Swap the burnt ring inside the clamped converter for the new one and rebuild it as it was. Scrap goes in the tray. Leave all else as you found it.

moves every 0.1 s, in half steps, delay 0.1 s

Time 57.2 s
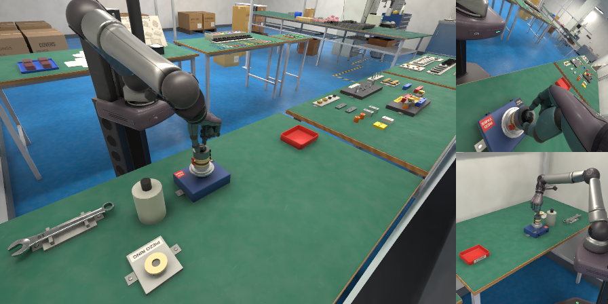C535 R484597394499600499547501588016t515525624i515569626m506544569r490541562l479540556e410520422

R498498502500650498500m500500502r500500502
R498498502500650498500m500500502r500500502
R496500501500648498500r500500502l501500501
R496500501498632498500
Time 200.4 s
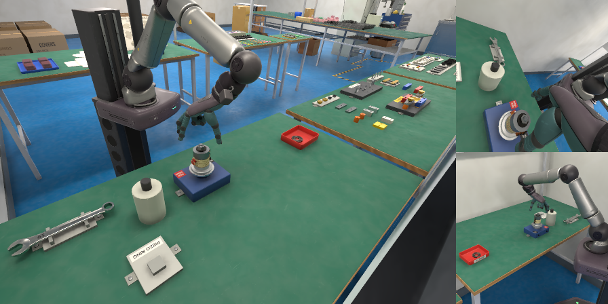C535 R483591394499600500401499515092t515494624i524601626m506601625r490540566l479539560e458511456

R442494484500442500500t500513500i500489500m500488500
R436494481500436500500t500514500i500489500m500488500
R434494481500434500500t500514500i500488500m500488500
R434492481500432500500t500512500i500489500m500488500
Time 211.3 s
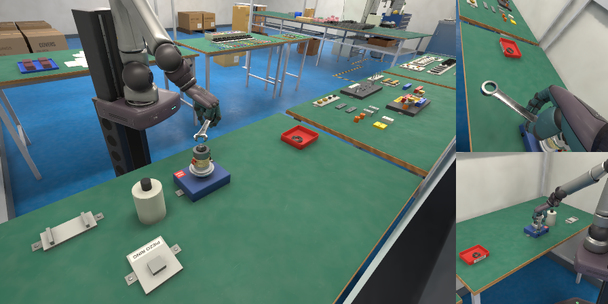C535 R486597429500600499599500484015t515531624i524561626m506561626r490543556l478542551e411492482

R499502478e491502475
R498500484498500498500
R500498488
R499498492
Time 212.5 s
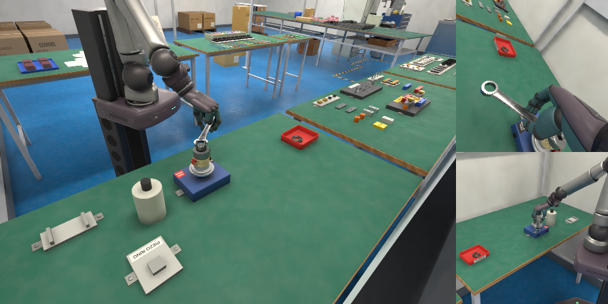C535 R487598422504600497599495484016t515531624i524561626m506561626r490543556l478542551e410492475

R501500496t502515495i499492497m500492496
R501500490500500502500t503524491i498487495m500487493
R502500486t503527490i498486495m499486493
R500500486t503528490
R500500488t503528489m499487494
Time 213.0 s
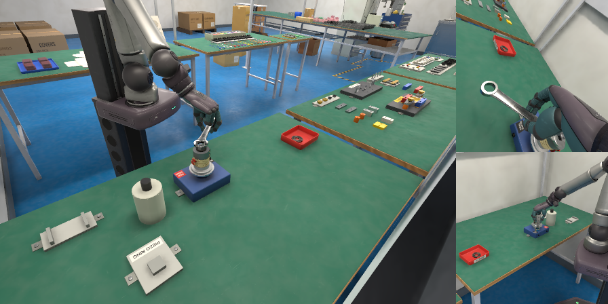C535 R487598421504600497599496484015t516531624i524560625m507560625r490543556l478542551e410493473

R498498488
hold
R499498496
R504498499500506500500
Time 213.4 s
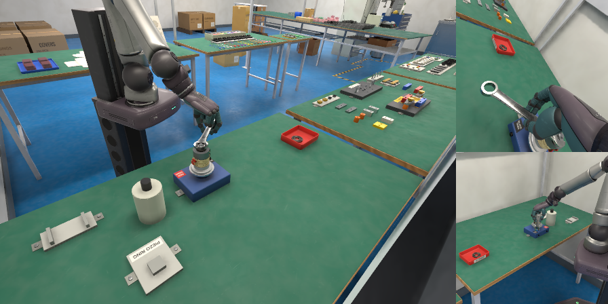C535 R487598419504600497599496484014t516531624i524561625m506560625r490543556l478542551e410493471

R510498497500514500500
R519498497500524500500
R525498495498532500500
R529498492498538500500
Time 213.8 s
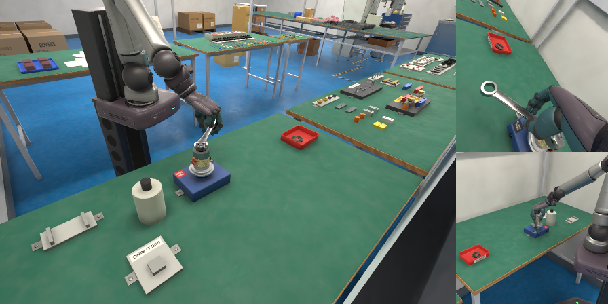C535 R489598418503600497597496477014t516531624i524560625m506560625r490543556l478542551e410493471

R534496489500542500500
R532496486500540498500
R528496488498536498500
R519496491498528498500
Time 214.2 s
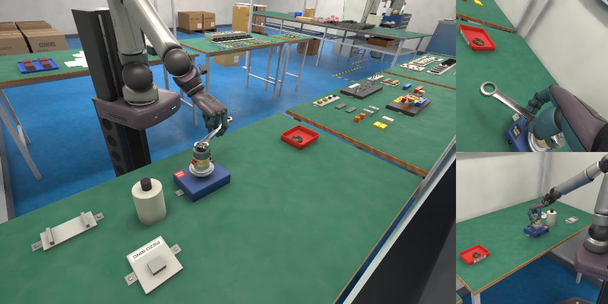C535 R494598417502600496590497456014t516531624i524560625m506560625r490543556l478542551e415493473

R515496492500520500500
R509496495500512500500
hold
hold
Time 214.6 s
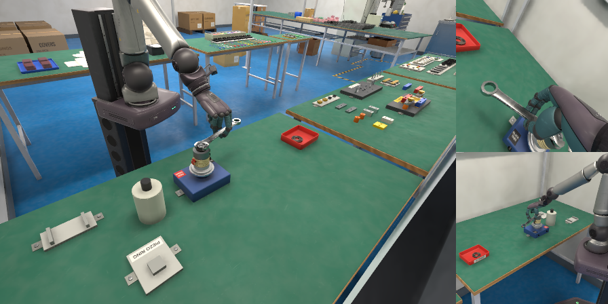C535 R497598415502600496583496444014t516531624i524560625m506560625r490543556l478542551e419493474

hold
hold
R502498498500506500500
R507498495500514500500
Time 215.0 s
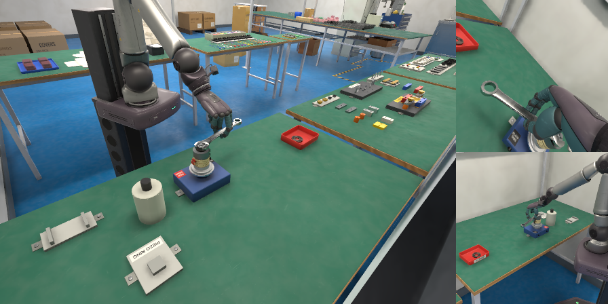C535 R497598415502600495582496443014t516531624i524560625m506560625r490543556l478542551e419493475

R514498490500522498500
R520498485500528498500
R523498481500536500500
R525498477500540500500
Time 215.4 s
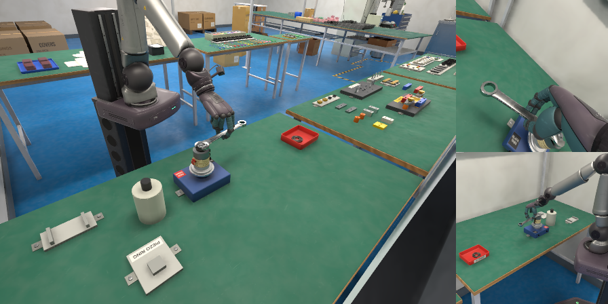C535 R500598413501600496574496433014t515531624i524560625m506560625r490543556l478542551e423493476

R526498473500544500500
R524498471500544500500
R523496469498544500500
R521496467498544500500
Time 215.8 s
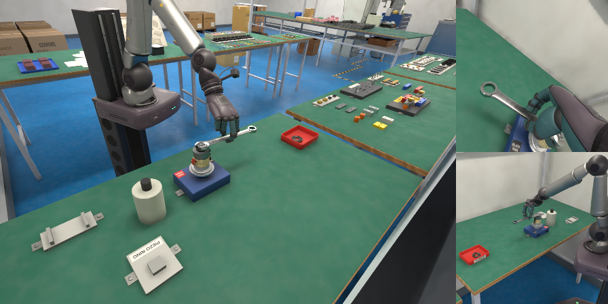C535 R504598409500600496555497417014t515531624i524560625m506560625r490543556l478542551e432494479

R517496466498544500500
R515498466498544500500
R513498465500544500500
R511498463500544500500
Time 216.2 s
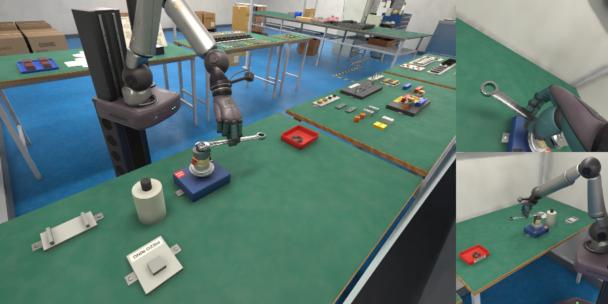C535 R507598404499600495535496407014t515531624i524560625m506560625r490543556l478542551e442497481

R509498467500540500500
R506498471500534500500
R503498478500526500500
R501498482500520500500
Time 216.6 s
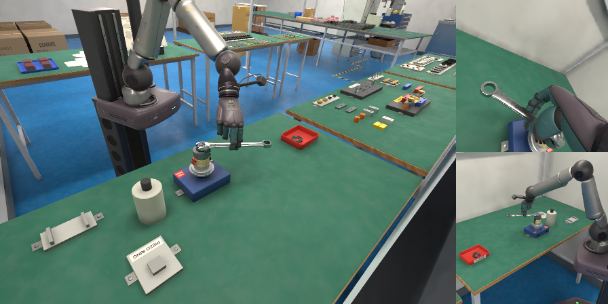C535 R508598398497600496510496401014t515531624i524560625m506560625r490543556l478542551e450500481

hold
hold
hold
hold
R499498492500508498500
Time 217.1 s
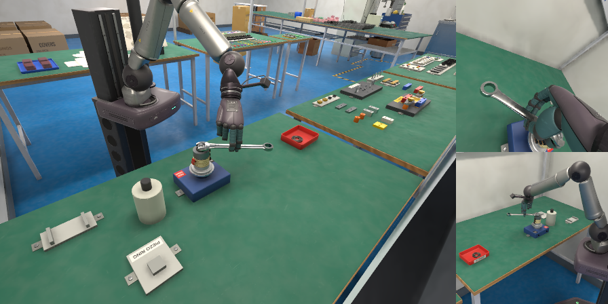C535 R508598396497600496504496400014t515531624i524560625m506560625r490543556l478542551e453502481

R500498486500516498500
R501500482500520500500
R501500482500518500500
R500498488500512500500
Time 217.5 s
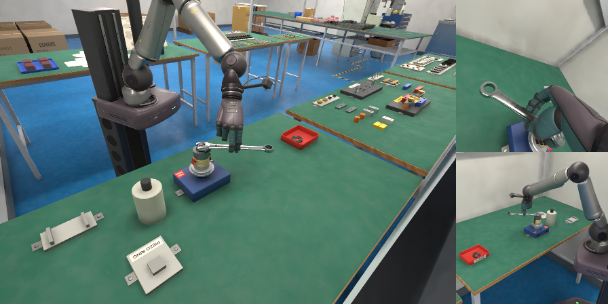C535 R508598395497600496497496400014t515531624i524560625m506560625r490543556l478542551e455503481

R499498492
R499498496
Rt505528489
hold
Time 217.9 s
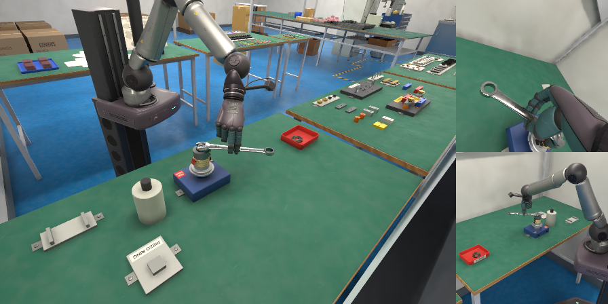C535 R508598393497600496492496400014t515531624i524560625m506560625r490543556l478542551e457504480

hold
R499498492500508500500
R498498486500516500500
R497500481500520500500
R497498481500518500500
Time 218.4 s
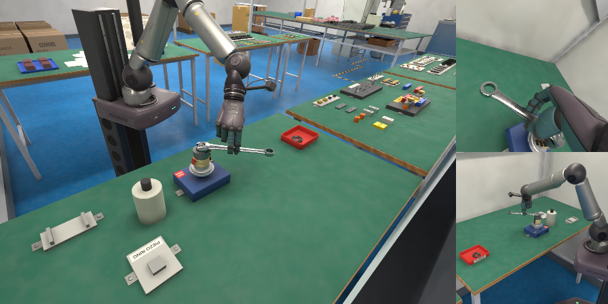C535 R508598393497600496488496401014t515531624i524560625m506560625r490543556l478542551e458505480

R498498488500512500500
hold
R499498496
hold
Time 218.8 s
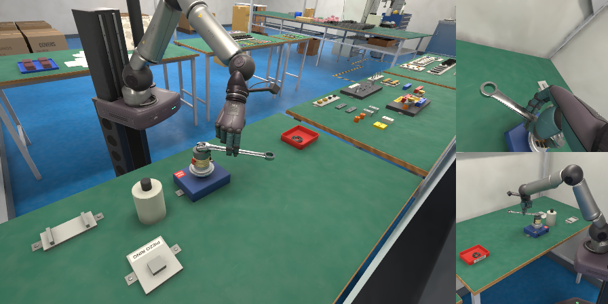C535 R508598391496600496480495402014t515531624i524560625m506560625r490543556l478542551e461507479

hold
R497498490500508498500
R496498483500516498500
R495500481500520500500
R494500483500518500500
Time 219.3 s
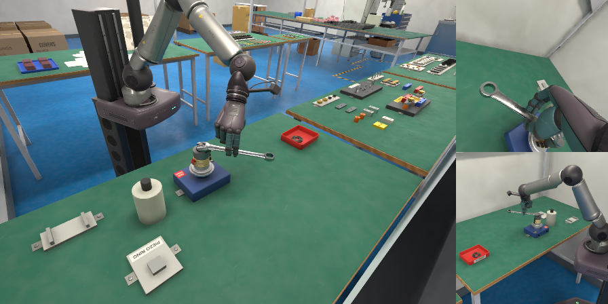C535 R508598390496600496476496403014t515531624i524560625m506560625r490543556l478542551e462507479

Rt506528489m499488495
R497498492
hold
hold
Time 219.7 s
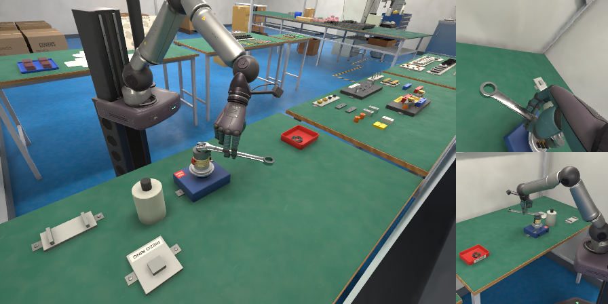C535 R507598388496600496469495405014t515531624i524560625m506560625r490543556l478542551e464509478

hold
R497498492500508500500
R494498485500516500500
R493498481502520500500
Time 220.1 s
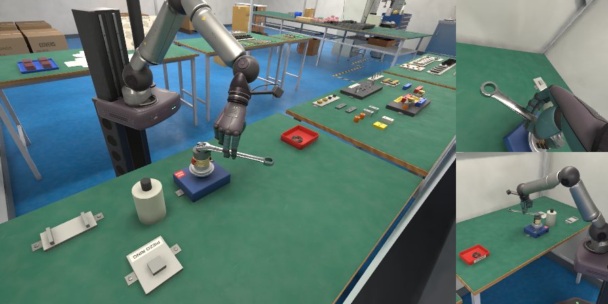C535 R507598387496600496468495405014t515531624i524560625m506560625r490543556l478542551e464509478

R492500483502518498500
R494500487500512498500
hold
R497498495500504500500
